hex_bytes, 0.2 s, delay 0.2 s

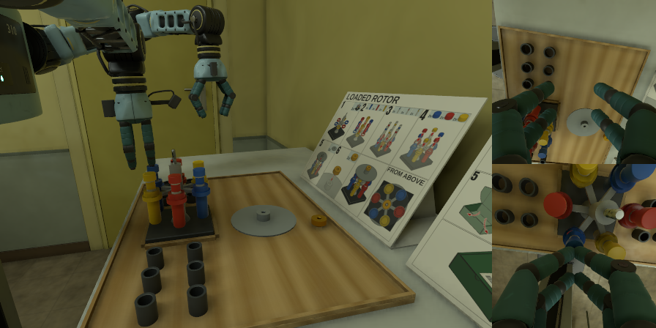R -217 145 545, 1 100 0, 34 0 -94, 0, tips 18 -5 130, 19 7 130, -19 6 131, -19 -6 132. L -92 72 763, 1 100 0, 94 0 34, 44, tips 18 30 131, 19 -30 131, -19 -30 131, -19 30 131. Base. Camera 301, -1 28 96, 100 3 0

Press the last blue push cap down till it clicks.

8088038038097FB80AFFF8008008008008008008008008008008008008008008008008008009A1800800800800800800800800800800800800800800800
